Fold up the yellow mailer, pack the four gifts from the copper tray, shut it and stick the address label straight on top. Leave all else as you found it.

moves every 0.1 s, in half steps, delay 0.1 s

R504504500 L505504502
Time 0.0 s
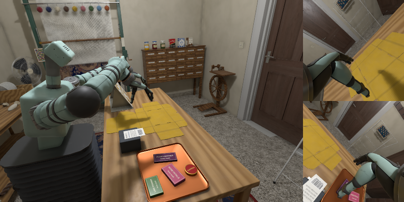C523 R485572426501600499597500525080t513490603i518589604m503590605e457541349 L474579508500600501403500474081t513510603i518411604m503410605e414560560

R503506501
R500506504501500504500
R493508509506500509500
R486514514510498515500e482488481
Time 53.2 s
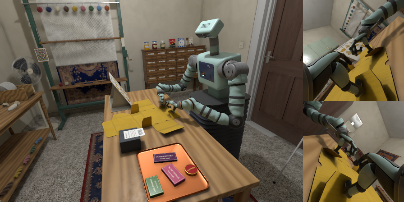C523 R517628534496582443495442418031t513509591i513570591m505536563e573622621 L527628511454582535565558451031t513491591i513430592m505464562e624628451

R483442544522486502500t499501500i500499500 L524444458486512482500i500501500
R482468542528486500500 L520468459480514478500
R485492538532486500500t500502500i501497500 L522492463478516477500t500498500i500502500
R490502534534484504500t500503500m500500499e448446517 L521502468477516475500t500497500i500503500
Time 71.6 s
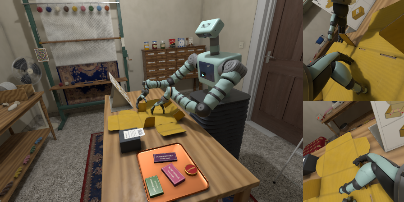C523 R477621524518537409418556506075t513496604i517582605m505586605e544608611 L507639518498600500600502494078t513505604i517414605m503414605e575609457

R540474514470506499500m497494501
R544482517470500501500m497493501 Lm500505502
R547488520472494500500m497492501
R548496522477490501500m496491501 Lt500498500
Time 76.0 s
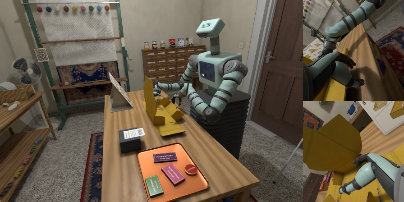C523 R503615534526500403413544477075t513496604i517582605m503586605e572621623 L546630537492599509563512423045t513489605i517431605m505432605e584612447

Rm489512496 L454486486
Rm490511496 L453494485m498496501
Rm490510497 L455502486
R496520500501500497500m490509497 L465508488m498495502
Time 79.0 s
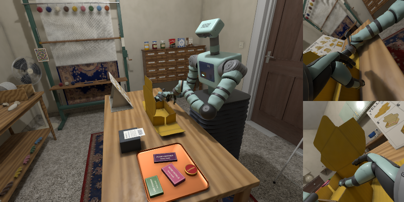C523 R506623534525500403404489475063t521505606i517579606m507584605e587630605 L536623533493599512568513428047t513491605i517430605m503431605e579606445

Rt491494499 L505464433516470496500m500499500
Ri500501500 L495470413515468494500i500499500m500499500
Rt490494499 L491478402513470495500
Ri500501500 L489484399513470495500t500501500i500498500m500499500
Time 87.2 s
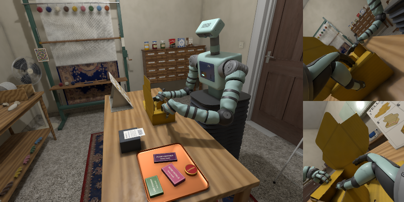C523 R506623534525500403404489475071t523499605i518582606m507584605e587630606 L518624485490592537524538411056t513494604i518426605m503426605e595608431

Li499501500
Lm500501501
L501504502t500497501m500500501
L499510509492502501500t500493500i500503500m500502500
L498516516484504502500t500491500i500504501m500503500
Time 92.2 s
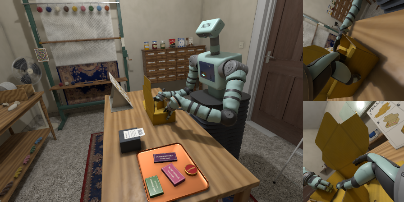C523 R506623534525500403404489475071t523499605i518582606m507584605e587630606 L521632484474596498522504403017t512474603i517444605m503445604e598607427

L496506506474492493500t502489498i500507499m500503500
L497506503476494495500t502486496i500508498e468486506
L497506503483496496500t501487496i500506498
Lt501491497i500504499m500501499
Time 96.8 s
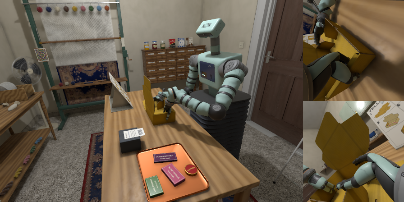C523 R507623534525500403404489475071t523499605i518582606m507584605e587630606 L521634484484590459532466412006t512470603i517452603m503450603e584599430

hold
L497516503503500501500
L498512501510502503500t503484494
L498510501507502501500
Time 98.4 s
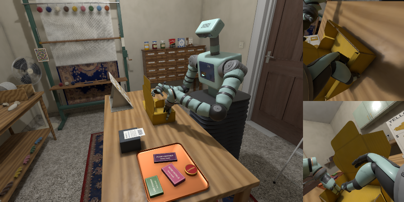C523 R510607533533518407411473463060t513503605i518576606m504576605e580627614 L520634484483592464531470410006t512470603i517453603m504451603e585599430

R501496493516486528500m500499500
R501496493516486528500
R501496491516484530500
R501496491518484529500e461482501
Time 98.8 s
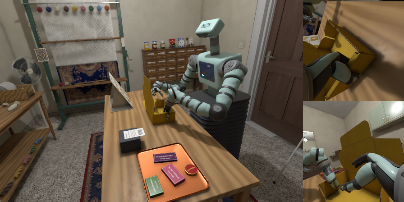C523 R510606531537537415423460449061t513503605i518576606m503576605e572624615 L520634484483592464531470410006t512470603i517453603m504451603e585599430

R503496492518486529500e463482500
R503496492516486528500i500499500
R503498490516486528500t500504500m500499500
R501498491516486530500t500501500m500500501
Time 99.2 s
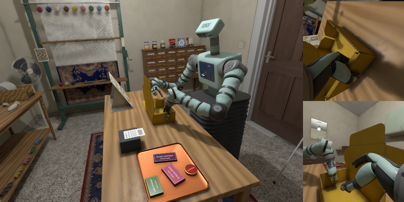C523 R511606529536556425440453436060t513503605i518576606m503576605e565621615 L520634484483592464531470410006t512470603i517453603m504451603e585599430

R503498490518484529500m500500501
R504498488518484527500m500501500
R504498488516486528500t500499500
R504498490516486528500m500499500
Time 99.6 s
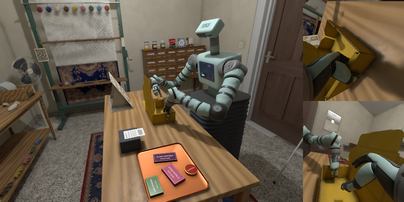C523 R511605527529573438459451423059t513504605i518575606m503576606e558617616 L520634484483592464531470410006t512470603i517453603m504451603e585599430

R504498488516486528500m500499500
R505498485516486530500
R505498485518484529500
R507500484518484527500i500499500
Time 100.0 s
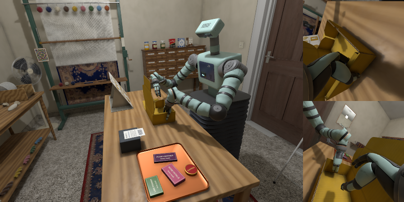C523 R511605524517585451479455414059t513504605i518575606m503575606e552613615 L520634484483592464531470410006t512470603i517453603m504451603e585599430

R507500480516486528500t500503500m500499500e470482480
R506500478516486528500t500501500
R508500471516486528500t500502500
R508502462516486528500t500508500i500496500m500497500
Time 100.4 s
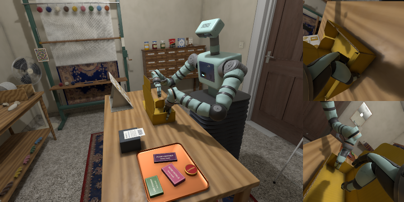C523 R512605520503593464498464407057t513505605i518575606m503575606e546609611 L520634484483592464531470410006t512470603i517453603m504451603e585599430

R508508439513490521500t500502500i500497500
R502516415507494512500t500506500i500497500m500497500
R492526406t500501500i500500499e486496411
R483534405501500502500t500502500i500496500m500496500e496500409
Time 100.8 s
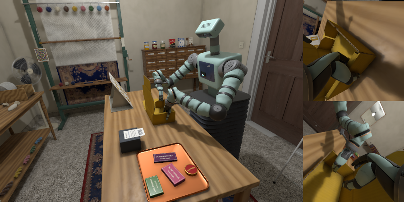C523 R512607505492596472509472404049t513510605i517572606m503572606e540606600 L520634484483592464531470410006t512470603i517453603m504451603e585599430

R482534417i500499500m500499500
R485528435498500501500t500508499i500495500m500497499
R492518464t500501500i500498500m500498500
R498508490t500504500i500496500m500497500
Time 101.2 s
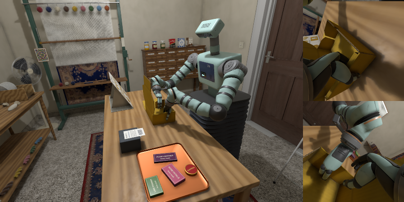C523 R509613489492596472510473404042t513514604i517568605m504569605e539606583 L520634484483592464531470410006t512470603i517453603m504451603e585599430

R500502500t500497500i501500500m500499500
hold
Ri500501500
hold
hold
R499502503
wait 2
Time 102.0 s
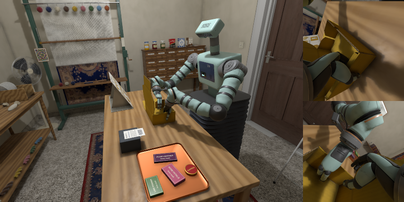C523 R508613488492596472509472404043t513512604i518567605m504567605e539606582 L520634484483592464531470410006t512470603i517453603m504451603e585599430

hold
R501522502 Lt502486496i500503499m500499500
R501538504500498500500 Lt502489496i500502499
R501538504 Lt502490497
R501530502 Lt502491498i500501500
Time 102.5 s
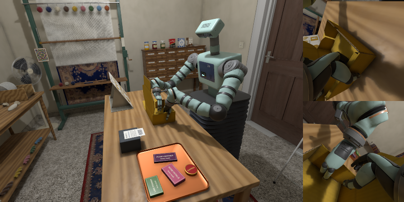C523 R508617489492596472510472404043t513512604i518567605m504567605e541607583 L520634484483592464531470410006t512470603i517452603m504450603e585599430

R501524502 Lt501492498m500499501
R501520502 Lt501493498i500500501
R500524500
R500528500
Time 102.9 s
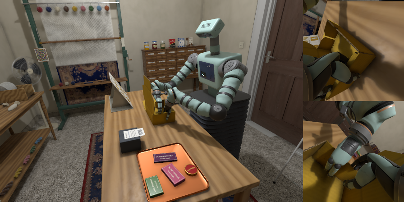C523 R509621489492595471510471405044t513512604i517569605m504567605e542609583 L520634484483592464531470410007t512470603i517451603m504449604e585599430

R500532500i501497500 Lt502494498
R500534500i501495500
R500534500m500503502
Ri501493501
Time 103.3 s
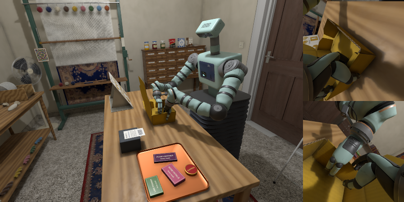C523 R509622489492595468510469405044t513512604i517572605m503566604e544610583 L521634484483592464531470410008t512471603i517451604m504449604e585599430

R499532498i501491501m501503503
Ri501490501
Ri501489501 L499504498
Ri501488500m501504503
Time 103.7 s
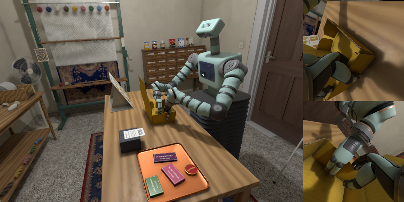C523 R509622489492594467510468406045t513512604i517572605m503566604e544610584 L521634484483592464531470410008t512471603i517451604m504449604e585600430

Lt502494499
Ri501487500 Li500502499
Ri501486500m501505503 L499504498
Ri501485500
Ri501485499m501506503 Li500503499
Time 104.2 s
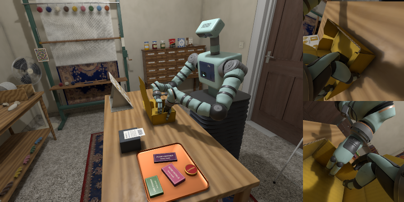C523 R509622489492594467510468406044t513511604i518571606m503565605e544610584 L521634484483592464531470410008t512470603i517450604m504449604e585599429

Ri501484499m501507503
hold
Ri500483498
R499536498i500482498m501508502
R501538497m500509502
R501540497i500481498
Rm500510502
R499540498i500480497 Lt502495499
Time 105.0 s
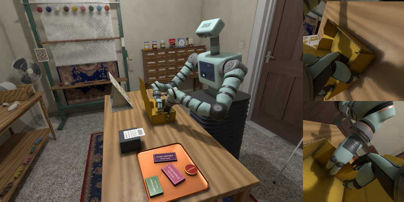C523 R509622489492594466510467406044t513511604i518571605m503565605e544610584 L521634484483592464531470410008t512470603i517450604m504449604e585599429

Rm501511502
Ri500479497 Lt502496499m500499500
Ri500478497m501512503
Rm500513503
Ri500477497 Lt501496499
Rm500514503
Ri499476496 Lt501495499m500501500
Ri499475496m500515503
R499542498
Ri500474496m501516503 Lt502496499
R499544498i500473495
Rm501517503 Lt501497499
Ri500472495 Li500502499m500499500
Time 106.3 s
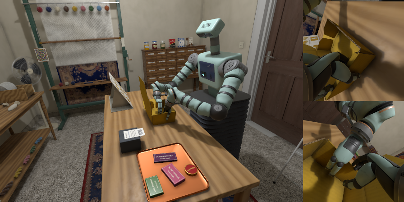C523 R509622489492594466510467406044t513511604i518571605m503565605e544611584 L521634484483592464531470410008t512470603i517450604m504448604e585599429

Ri500471494 Lt501497499
Rm501518502
Ri499470494 Lt502495499i500503499m500501500
Ri499469493m501519502 Li500504499
Lt502494499i500505499m500502500
R499544498i499468493m501520502
hold
R499532498m501521502 Lt501496499i500503499
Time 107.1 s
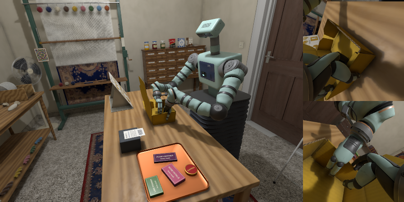C523 R509622489492594466509466406044t513511604i518571605m503565605e544611584 L521634484483592464531470410008t512470603i517450604m504449605e585599429

R499510498 Lt501497499i500502499m500499500
R499490496515498500500m501522502 Lt501499500i500501500
R498478494516496502500i499469492 Li501500500
R498476490519494503500i500487496m500501499 Li500502500
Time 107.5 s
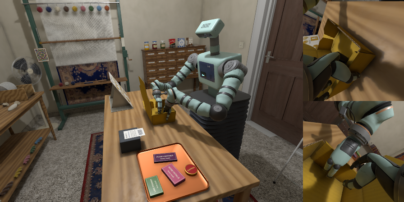C523 R508620488493595471510472405041t513511604i517548602m504582607e542609583 L520634484483592464531470410009t513470604i517449604m504448605e585599429

R498478486521492504500i501518505m499486499
R497490488519492503500i501525506m499484498
R500498496i501521504m500489499 Li500502499
Ri500511501 Lm500501500
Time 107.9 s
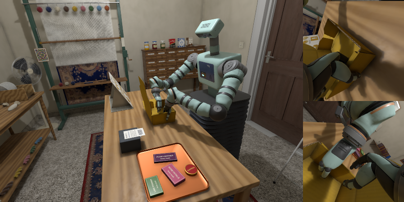C523 R507616486492598483516485402041t513512604i518560605m503571606e536601578 L520634483483592464531470410009t513470604i517449605m504447605e585599429

hold
hold
Lt500498499i500503499
hold
R504504500
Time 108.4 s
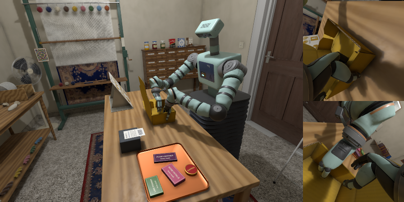C523 R507616486492598483516485402043t513512604i518567605m504568606e536600578 L520634483483592464531470410009t513470603i518449604m504448605e585599429

Lt500497499i500504499m500501500
Lt500495499i500505499m500502500
Li500506499
hold
Lt500497499i500503499m500501499
Rt513507501i501509500m500503500
Rt534523495i502524496m500513501
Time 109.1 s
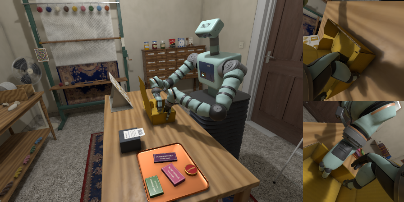C523 R508616486492598483516485402043t513512604i518567605m504568606e536600578 L520634484483592464531470410008t513469603i518450605m504449605e585599429

Rt544542482i503539487m500541495
Rt533555467i503538482m500554483
Rt500558461i503526485m500540484
Rt488541469i502513490
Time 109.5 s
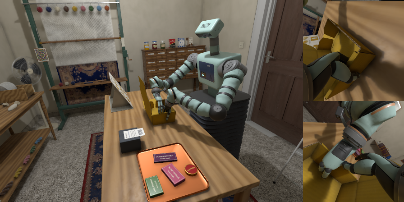C523 R508616486492598483516485402044t557547591i520604595m504605603e536600578 L520634484483592464531470410008t513469603i518450604m504448605e585599429

Rt488522482i501506494m500508493
R504496499499500498500t497507492i500486509m500497502
Rt501493505i497443511m500458516
Rt498480517i495421484m500417500
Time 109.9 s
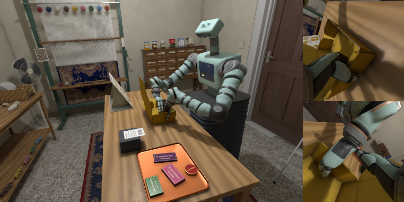C523 R508616486492598484516485402020t547587563i522614588m504625590e536600578 L520634484482592464531471410008t513469603i518450604m504448605e586600429

Rt488472520i496438457m501419464
Rt485478514i498473457m502450451
Rt486485508 Lm500500501
Rt493493503i500500493
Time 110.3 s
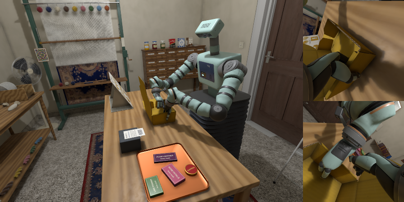C523 R508616486492598483516485402000t537563583i517535560m505535569e536600578 L520634484483592464531470410008t513469603i518450604m504448604e585599429

Rm500500494
R500504500t499498501m500501496
R496514495t499498500m500501497 Lt499498500i499502500
R492524490 Lt499499500i499501500
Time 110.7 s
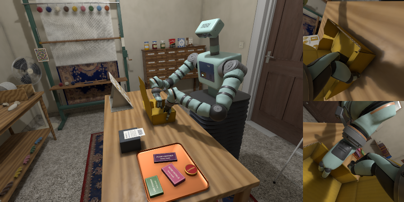C523 R508616486492598483516485402000t530556586i517535553m505533555e536600578 L520634484483592464531470410008t513469603i518450604m504448605e585599429

R491528489 Lt499500500
R492528490 Li501500500m500499500
R496522495e493488499 Lt500501500i500499500
R500516500e487486505
